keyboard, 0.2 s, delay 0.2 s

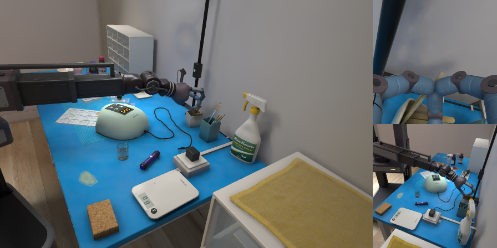R 106 399 899, 83 38 40, 44 -1 -90, 1, tips 0 -9 132, 7 5 132, -6 4 132. Camera 1170, 5 50 86, 99 -11 0

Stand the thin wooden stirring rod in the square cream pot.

> z16 thumb 0 -2 0 index 2 1 0 middle -2 1 0
